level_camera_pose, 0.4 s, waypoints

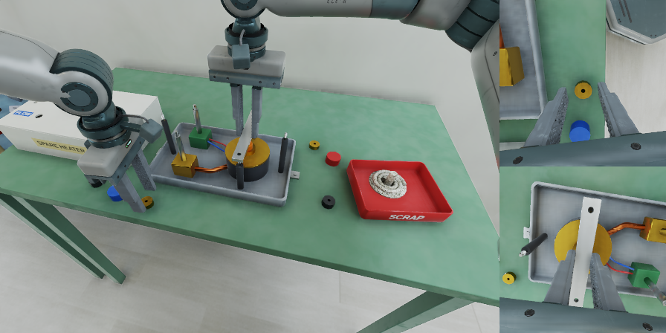R -5 339 426, 0 100 0, -97 0 23, 23. L -225 426 311, 1 100 0, -13 0 -99, 46. Camera 1280, 0 73 68, 100 0 0
R499585356500600500403500523023 L444606328501600500487500401046

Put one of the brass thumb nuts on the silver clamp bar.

R499590357500600500403500524000 L444611328500600500487500401046
